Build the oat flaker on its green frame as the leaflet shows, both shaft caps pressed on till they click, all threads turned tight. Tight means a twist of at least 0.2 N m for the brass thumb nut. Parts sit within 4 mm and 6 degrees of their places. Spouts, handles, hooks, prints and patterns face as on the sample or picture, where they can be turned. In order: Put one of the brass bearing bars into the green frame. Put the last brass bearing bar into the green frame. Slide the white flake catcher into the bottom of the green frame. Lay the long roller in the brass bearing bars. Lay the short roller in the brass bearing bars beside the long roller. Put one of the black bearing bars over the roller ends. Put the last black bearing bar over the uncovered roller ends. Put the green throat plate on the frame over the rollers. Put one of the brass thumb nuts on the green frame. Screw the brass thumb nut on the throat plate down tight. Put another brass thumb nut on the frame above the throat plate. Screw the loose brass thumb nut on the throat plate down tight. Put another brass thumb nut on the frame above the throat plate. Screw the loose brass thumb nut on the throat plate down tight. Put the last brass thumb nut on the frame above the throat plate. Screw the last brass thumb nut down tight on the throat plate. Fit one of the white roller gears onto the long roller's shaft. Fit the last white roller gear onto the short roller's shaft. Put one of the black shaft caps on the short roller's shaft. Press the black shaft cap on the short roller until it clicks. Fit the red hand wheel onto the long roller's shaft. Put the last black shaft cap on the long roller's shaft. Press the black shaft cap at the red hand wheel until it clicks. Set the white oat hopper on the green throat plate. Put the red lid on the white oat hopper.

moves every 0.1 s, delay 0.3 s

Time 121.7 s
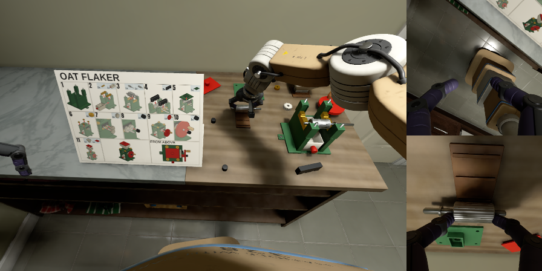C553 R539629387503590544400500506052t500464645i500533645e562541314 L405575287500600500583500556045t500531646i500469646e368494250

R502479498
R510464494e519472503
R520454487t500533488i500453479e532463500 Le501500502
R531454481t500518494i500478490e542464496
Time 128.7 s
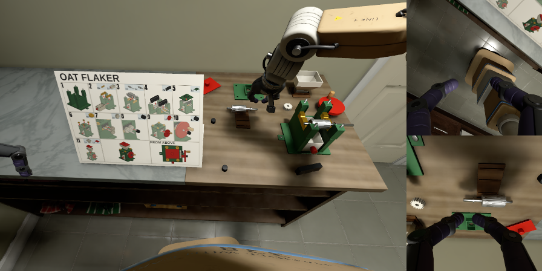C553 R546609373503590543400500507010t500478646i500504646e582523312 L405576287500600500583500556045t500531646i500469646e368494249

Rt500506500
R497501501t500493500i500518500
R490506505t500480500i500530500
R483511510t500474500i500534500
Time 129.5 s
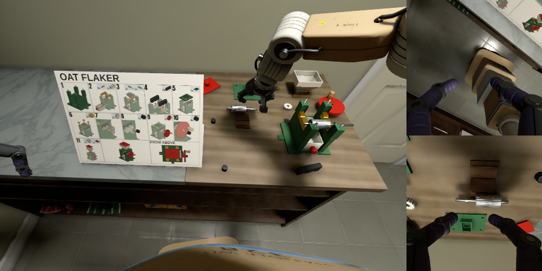C553 R540614378503590543400500507057t500462646i500536647e573528314 L405576287500600500583500556045t500531646i500469646e367494249

R497502502
hold
hold
hold
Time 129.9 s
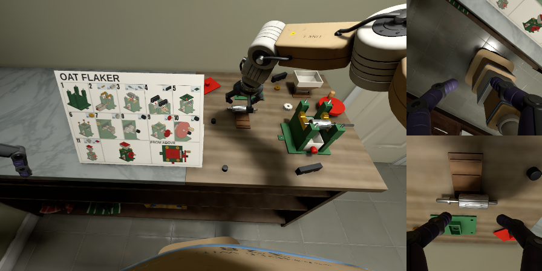C553 R534618381503590543400500507065t500459646i500540646e566532314 L405576287500600500583500556045t500531646i500469646e368494249

R501507502
R502515506
R502519508
R502517507
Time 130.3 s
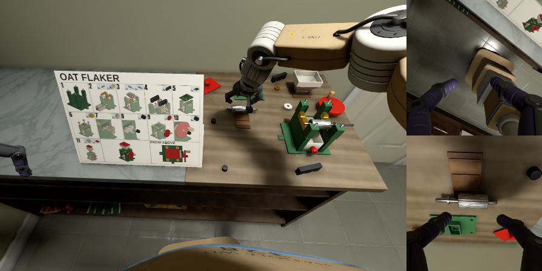C553 R534619382503590543400500507065t500459646i500540646e565533314 L405576287500600500583500556045t500531646i500469646e368494249

R501513504
R502508502
R502505501
R502505501
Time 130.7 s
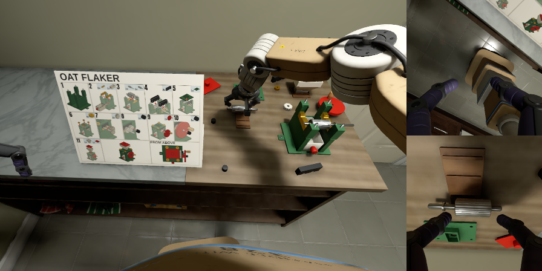C553 R534627385503590543400500507065t500459646i500540646e560539314 L405576287500600500583500556045t500531646i500469646e368494249

R501506501
R501505501
hold
hold
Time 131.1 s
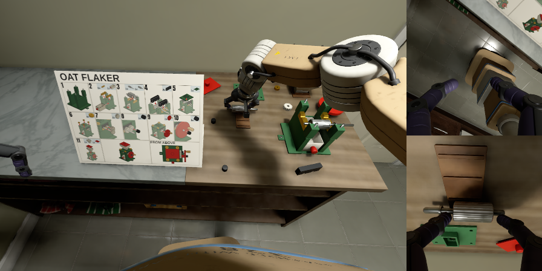C553 R535629386503590543400500507065t500459646i500540646e559541313 L405576287500600500583500556045t500531646i500469646e368494249

Ri500502501
Rt500501500
Rt500505500i500496501
Ri500495501
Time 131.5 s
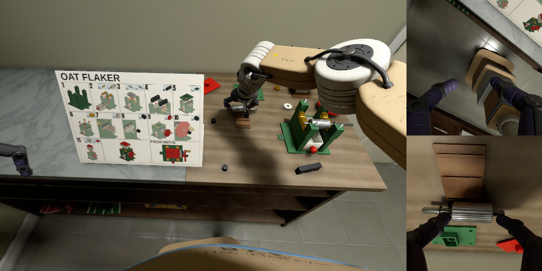C553 R534629387503590544400500507065t500458646i500539646e557543314 L405576287500600500583500556045t500531646i500469646e368494250

hold
Rt500505500
Rt500501500i500495500
hold
Rt500507499i500490499
Rt500521496i500472494
Rt500533491i500457485
Rt500534490i500458483
Rt500536489i500456481
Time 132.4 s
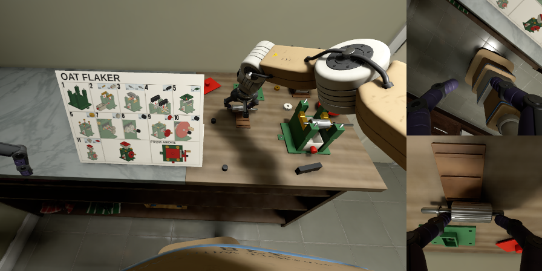C553 R534629387503590543400500507059t500460646i500535646e557543314 L406576287500600500583500556045t500531646i500469646e368494250

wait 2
R501499499
R501496499
R501493499
R501490498
Rt500533489i500454479
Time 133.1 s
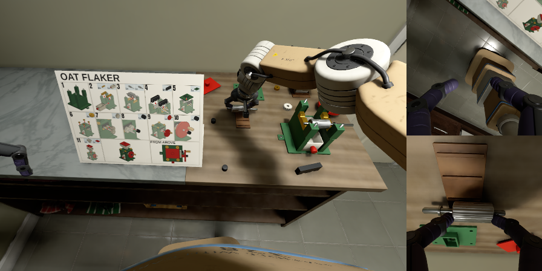C553 R535629387503590543400500507052t500463645i500532645e557542313 L405576287500600500583500556045t500531646i500469646e368494250

Rt500532489i500453478
R502497498
Rt500530489i500452476
hold
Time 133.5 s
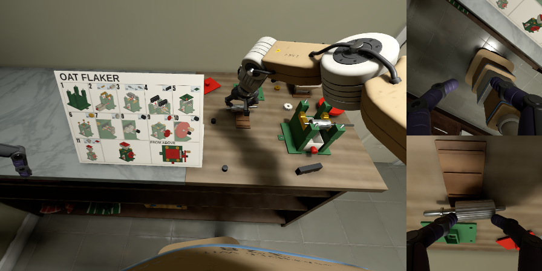C553 R534627387503590543400500507047t500468645i500532646e558541313 L405576287500600500583500556045t500531646i500469646e368494249

R503498498500500502500
R505499498501500505500
R507501498501501507500
R508501497500501507500i500453477
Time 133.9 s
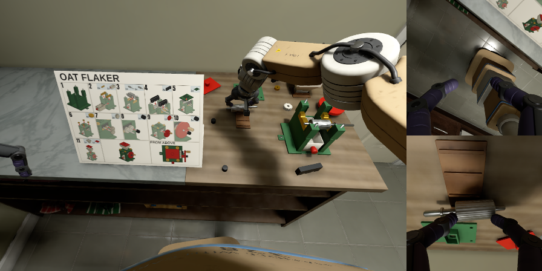C553 R535627387503590543400500507047t500469645i500532647e558540313 L405576286500600500583500556045t500531646i500469646e368494249

R508501498500501506500
R507501498500501505500t500531488
hold
hold
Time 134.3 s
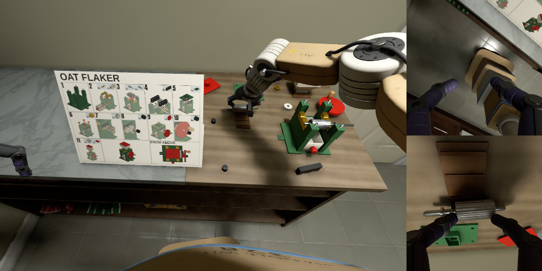C553 R536628387495590544401491508047t500469645i500532647e566540314 L405576287500600500583500556045t500531646i500469646e368494249

hold
R501500499
hold
Rt500524492i500463485
Rt500508498i500486497
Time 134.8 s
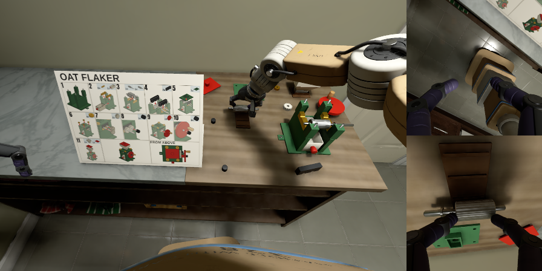C553 R538628387492589544401487509047t500469645i500532647e570541314 L405576287500600500583500556045t500531646i500469646e368494250

Rt500499500i500501500
Rt500497500i500503500
Rt500495500i500506500
Rt500490500i500512500
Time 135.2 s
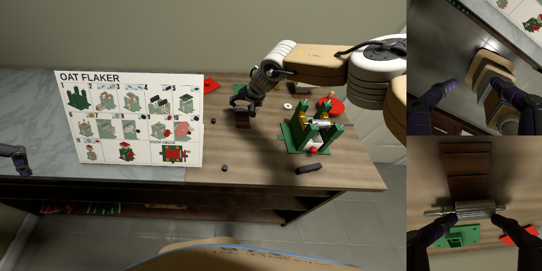C553 R538628387492589544401487509048t500468645i500532647e570541314 L405576287500600500583500556045t500531646i500469646e368494250

Rt500489501i500512500
Rt500489501i500506500
Rt500491501i500501500
hold
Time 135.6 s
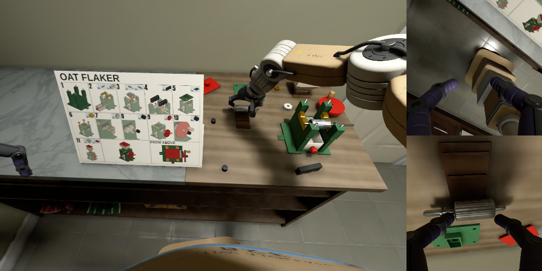C553 R537628387492589544401487509061t500462645i500539647e570541314 L405576287500600500583500556045t500531646i500469646e368494249

hold
Ri500499500
hold
Rt500497501
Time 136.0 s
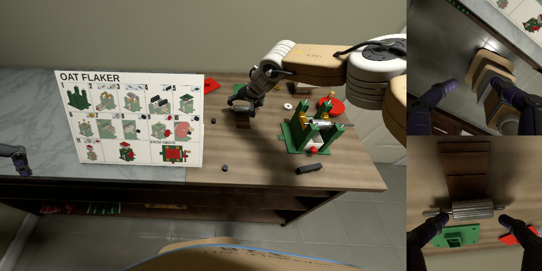C553 R537628387493589544401488509072t500455646i500543647e570541314 L405576287500600500583500556045t500531646i500469646e368494249

Rt500498501
R502498498 L501499500t500506500i500494500
R502490496t500499500 L498503504t500510500i500490500
R503480493t500499500 L494508508
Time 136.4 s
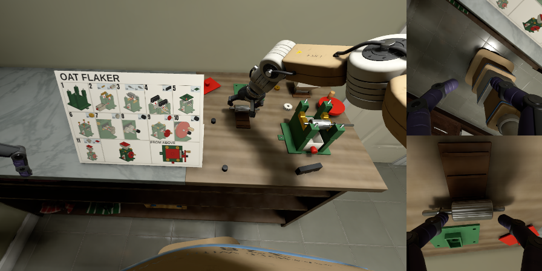C553 R537628387493589544401488509072t500454647i500542647e570541314 L405576287500600500583500556045t500531646i500469646e368494249

R505470486499499500500t500501500e516474500 L490512513
R508464477498497499500t500503500e523468498 L488515516
R515466465496494497500t500503499 L490513513
R520469455494492495500 L493509509
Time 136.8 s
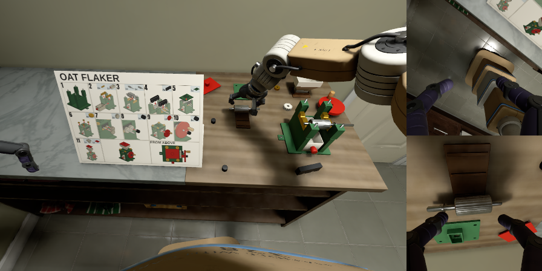C553 R538623385493589544401488509072t500454647i500542647e572538314 L403578289500600500583500556063t500540646i500461646e367495250

R524471449492491494500 L497504504
R524471449491490495500 L500500501501499500500
R524471448490489495500
R523472449490488494500e522475484
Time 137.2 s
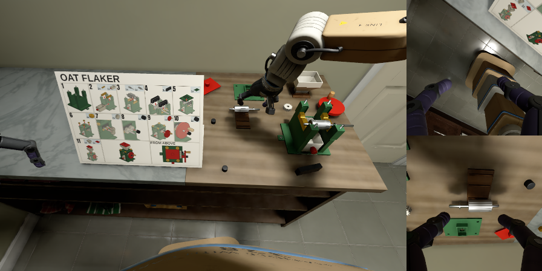C553 R545609367494593537400494499069t500457646i500542647e589523310 L399584295501600499583500556065t500541646i500460646e367499254

R523472449489487494500
R523472449489487494500e519472480
R523471448489487495500e517470478
R523471449489488496500e516471475
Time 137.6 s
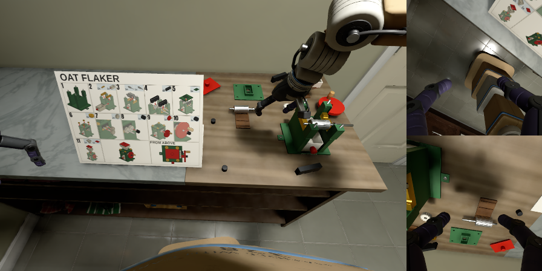C553 R554597346496597524401500483069t500457646i500542647e600513302 L399584295501600500583499556065t500541646i500460646e367499254

R523471448489489497500e519477473
R522473449490490497500e517478472
R521475453492491497500e516482472
R519477458493493498500e515485472
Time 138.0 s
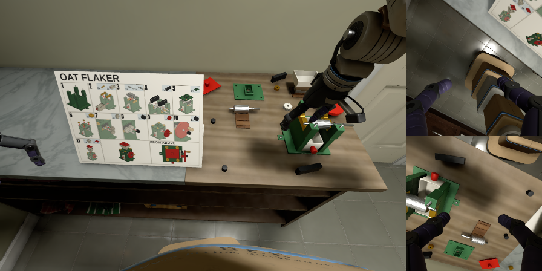C553 R563586325498599511406502466069t500457646i500542647e609501291 L399584295501600500583499556065t500541646i500460646e367499254

R514482467495495499500e510488477
R509487477496497499500e506491484
R505493488
hold
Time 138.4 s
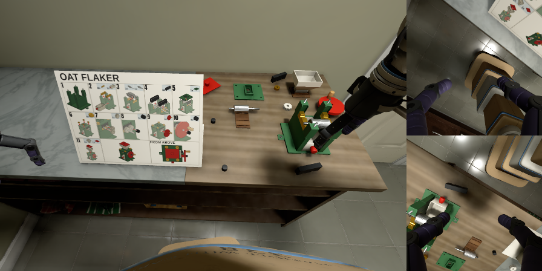C553 R570577308500600503410501456069t500457646i500542647e616495279 L399584296501600500583499556065t500541646i500460646e367499255

hold
R500499498
B500499499
B501495493
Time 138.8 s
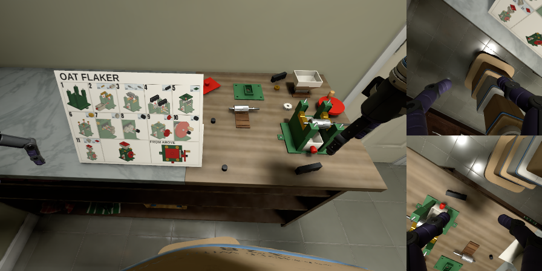C553 R572575305500600500411500455069t500457646i500542647e617494277 L399584296501600500583499556065t500541646i500460646e367499255

B504487482
B506477469
B508468457
B510459445
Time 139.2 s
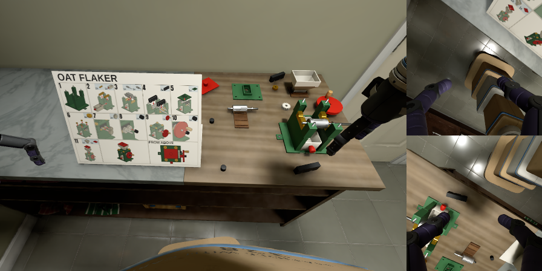C553 R572575305501600500411501455069t500457646i500542647e616494278 L399584296501600500583499556065t500541646i500460646e367499254

B511453436
B512447428
B513443423
B513441421
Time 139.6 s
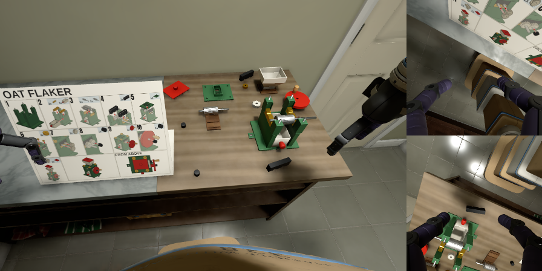C553 R572575305500600500410500455069t500457646i500542647e614495278 L400584296501600500583499556065t500541646i500460646e365499251

B513441421
B513442423
B512446428
B511451434
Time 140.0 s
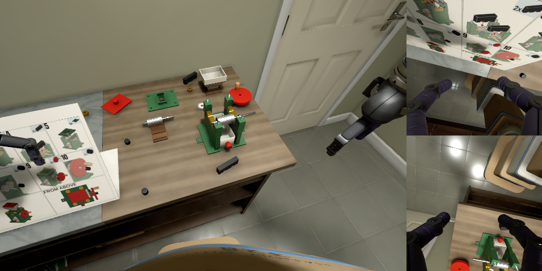C553 R572575305500600500410500455069t500457646i500542647e617494276 L399584295501600500583500556065t500541646i500460646e367499254

B510458443
B508466454
L497500498500500500500 B506475466
B504485480
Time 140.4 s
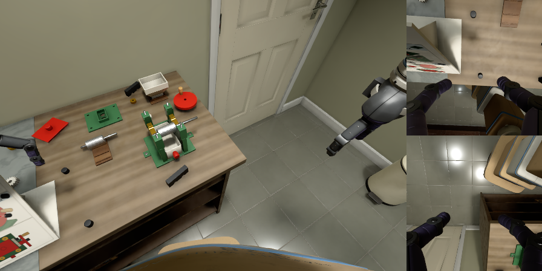C553 R571576304500600500411500455069t500457646i500542647e616494276 L399583295500600500583500556065t500541646i500460646e366499254

hold
hold
hold
hold
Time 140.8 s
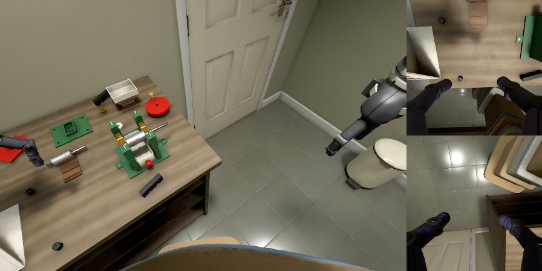C553 R571576305500600500411500455069t500457646i500542647e615494276 L398583295500600500583500556065t500541646i500460646e365499254

L502498500
hold
hold
hold
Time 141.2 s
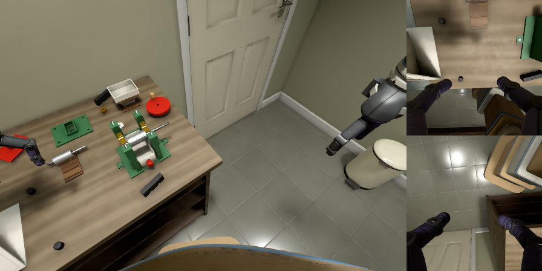C553 R572575305500600500411500455069t500457646i500542647e617494277 L399584295500600500583500556065t500541646i500460646e367499255

L495505505
L491512513
L486520523
L482526530
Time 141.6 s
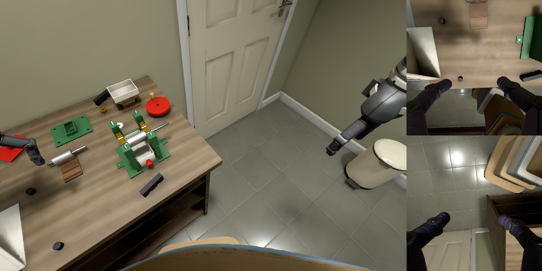C553 R572575305500600500411500455069t500457646i500542647e616494277 L398584297500600500583500556065t500541646i500460646e367499256

L478531536
L476533538e507525528
L474534539e508531529
L475534538e511533529
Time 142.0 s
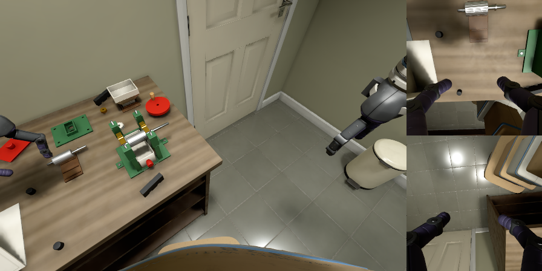C553 R572575305500600500411500455069t500457646i500542647e616494277 L393593307501600499583500556065t500541646i500460646e368503261

L477532536e515531529
L481527531e517528526
L486520523502501501500e515524520
L491513515
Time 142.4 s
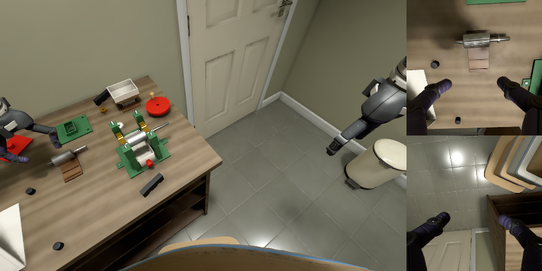C553 R572575305500600500411500455069t500457646i500542647e617494276 L382610325501600498583500556065t500541646i500460646e374517276

L496505507
L499501502
hold
L500498499
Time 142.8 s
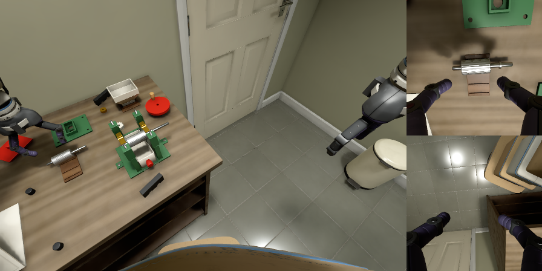C553 R572575304500600500411500455069t500457646i500542647e617494276 L377616332500600499583500556065t500541646i500460646e379524282

L500500499
L501509499500498500500
L501518498500497500500
L501521498500497500500
L501520499
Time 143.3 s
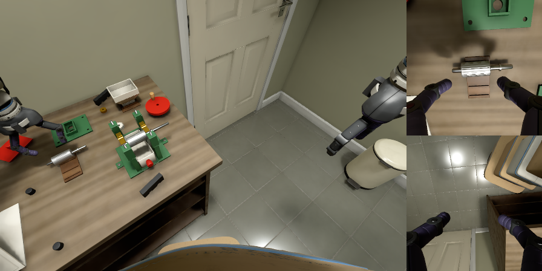C553 R572575305500600500411500455069t500457646i500542647e617494276 L377616333500600500583500556065t500541646i500460646e379524282

L501515499
L501510498
L501508498
L500506499
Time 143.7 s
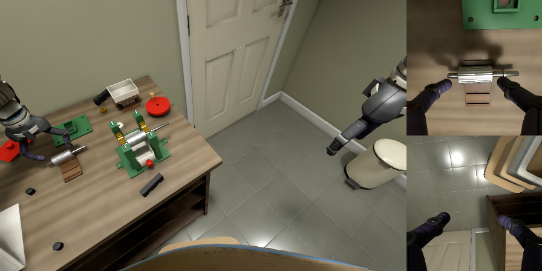C553 R572575305500600500411500455069t500457646i500542647e617494276 L377625333500600500581500559065t500541646i500460646e380530283

L500503499
hold
L500502498
hold
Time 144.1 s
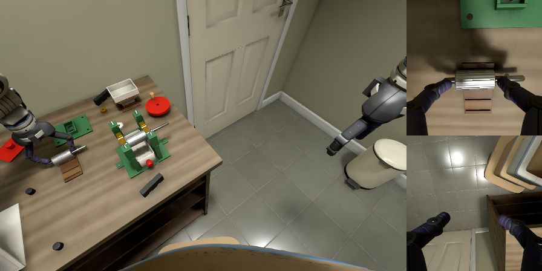C553 R572575305500600500411500455069t500457646i500542647e617494276 L377629333500600500581500559065t500541646i500460646e381532284

Lt500495500i500505501
hold
hold
Lt500495500
Lt500499500i500505500
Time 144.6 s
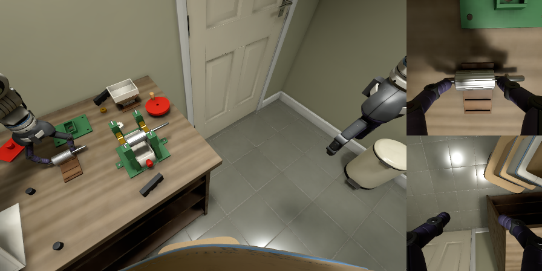C553 R572575305500600500411500455069t500457646i500542647e616494276 L377629333500600500581500559064t500540646i500459646e381532284

hold
Lt500493499i500510499
Lt500480495i500528494
Lt500468490i500543485
Lt500467489i500544483
Lt500465488i500546481
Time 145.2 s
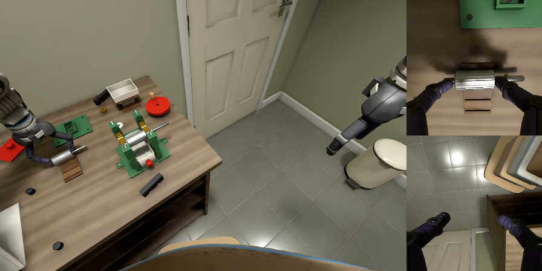C553 R572575305500600500411500455069t500457646i500542647e616494276 L377629333500600500581500559057t500537646i500463646e381532284

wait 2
L499498497
L499495497
L499492498
L501490499
L501491499
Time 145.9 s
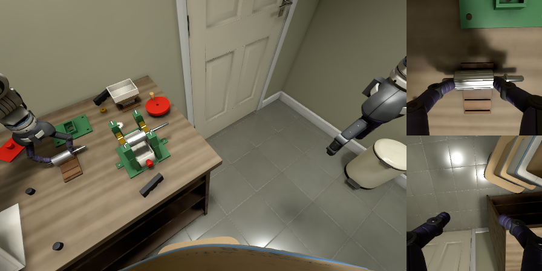C553 R572575305500600500411500455069t500457646i500542647e616494276 L377629333500600500581500559052t500534645i500465645e381532284

hold
L500496498
hold
hold
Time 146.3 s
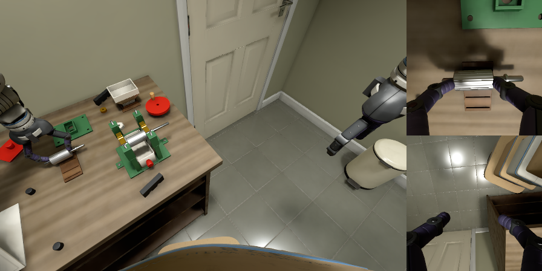C553 R572575304500600500411500455069t500457646i500542647e617494276 L377627333500600500581500559052t500534645i500465646e380531283

L502487498
L505477498
L517469495
L529466491
L541464488
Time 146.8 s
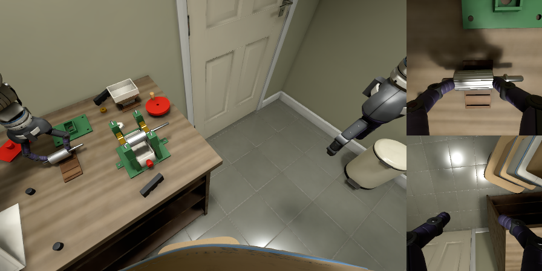C553 R572575304500600500411500455069t500457646i500542647e617494276 L378622332500600500581500559052t500533645i500465646e380528283

L546464487
L549464487e508478502
L548465487499501499500e513473504
L549465487e518469505
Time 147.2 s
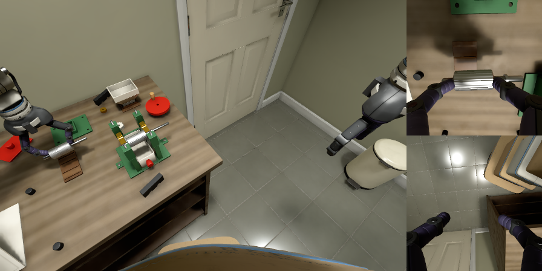C553 R572575304500600500411500455069t500457646i500542647e617494276 L393609328500600501581500559052t500533645i500465646e378519280

L551465488e523471507
L552471496500501500500e531476512
L552479507e540481518
L548493523e548493525
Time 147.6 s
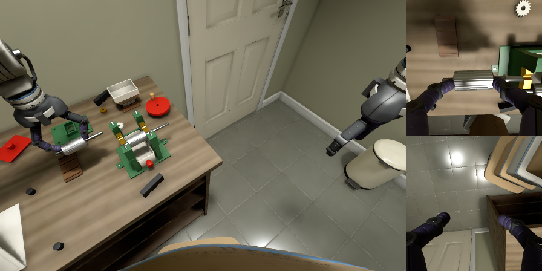C553 R572576305500600500411500455069t500457646i500542647e617494276 L410597324500600500581500558052t500533645i500465646e381511280

L541505535499500499500e552507528
L532513538e550516525
L525514534501501499500e544520520
L515514522
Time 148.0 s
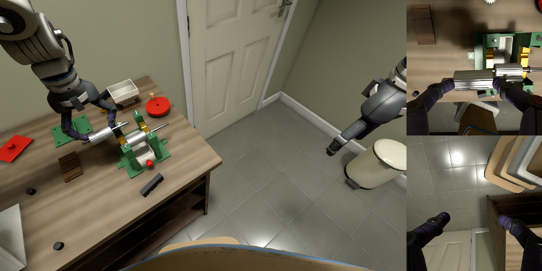C553 R572576305500600500411500455069t500457646i500542647e616494277 L430592330499600500582500557052t500533645i500465646e396504287

L506513510
L501508503
hold
hold
